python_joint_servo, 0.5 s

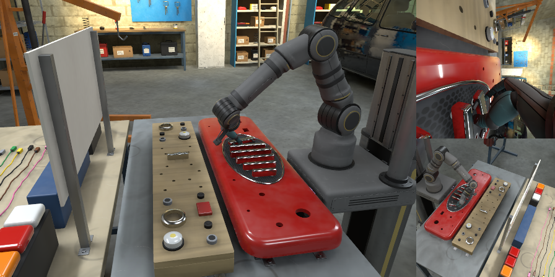R joints -15 22 -11 111 -40 79 85, 366 -98 931, -58 -16 -80, 26 -96 0, 20, tips 12 17 104, 13 62 105, 5 36 62. Torso joints 520. Base. Camera 623 846 1374, -15 -90 -41, -99 16 0
arm.servo_j([-0.259, 0.376, -0.199, 1.939, -0.706, 1.373, 1.481])
arm.gripper.move(0.020)
arm.move_thumb(0.012, 0.017, 0.104)
arm.move_index(0.013, 0.062, 0.105)
arm.move_middle(0.005, 0.036, 0.062)
torso.move(0.520)
base.move(0.000, 0.000, 0.000)

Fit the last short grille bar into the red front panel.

arm.servo_j([-0.259, 0.377, -0.199, 1.940, -0.707, 1.372, 1.483])
arm.gripper.move(0.006)
arm.move_thumb(0.013, 0.026, 0.104)
arm.move_index(0.013, 0.051, 0.106)
